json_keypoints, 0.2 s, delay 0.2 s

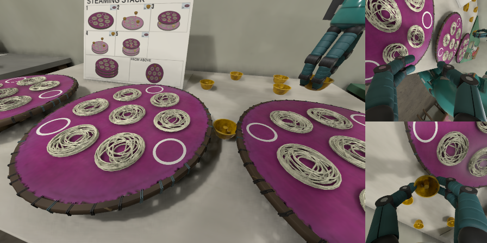R 474 -302 873, 1 -1 -100, -49 87 -1, 39, tips 0 -28 145, 12 27 146, -12 28 146. L 403 439 921, 0 -71 -71, -1 -71 71, 45, tips 0 31 146, 12 -30 147, -12 -30 147. Base. Head 0 38. Camera 189 0 974, 79 0 -62, 0 -100 0
{"right": {"points": [472.6, -300.5, 993.5, 487.9, -327.1, 873.8, 459.2, -276.1, 873.1], "thumb": [0.0, -28.1, 145.3], "index": [11.5, 27.2, 146.2], "middle": [-11.5, 27.7, 146.4]}, "left": {"points": [402.8, 523.8, 1005.2, 403.0, 415.8, 943.6, 403.8, 461.5, 897.6], "thumb": [0.0, 31.5, 145.7], "index": [11.5, -30.5, 146.8], "middle": [-11.5, -30.5, 146.8]}, "base": [0.0, 0.0, 0.000], "head": [-0.002, 0.663]}

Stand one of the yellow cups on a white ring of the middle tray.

{"right": {"points": [422.0, -194.5, 1000.9, 437.3, -210.5, 881.0, 406.0, -180.1, 880.9], "thumb": [0.0, -25.9, 144.8], "index": [11.5, 24.9, 145.6], "middle": [-11.5, 24.5, 145.7]}, "left": {"points": [402.7, 524.0, 1005.5, 402.9, 415.9, 944.0, 403.7, 461.9, 897.7], "thumb": [0.0, 31.7, 146.0], "index": [11.5, -30.8, 146.9], "middle": [-11.5, -30.9, 146.9]}}
